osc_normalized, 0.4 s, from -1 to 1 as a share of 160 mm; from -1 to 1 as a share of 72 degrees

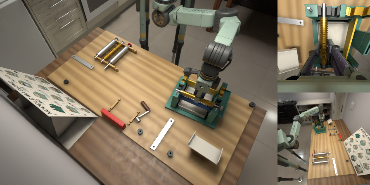R 761 167 135, 0 0 -100, -92 38 0, 21. Base. Camera 1196 -12 795, -54 -9 -83, -12 99 -3

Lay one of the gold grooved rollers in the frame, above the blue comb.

[0.002, 0.000, -0.008, 0.000, 0.000, 0.007, 0.39, 0.000, 0.000, 0.000]
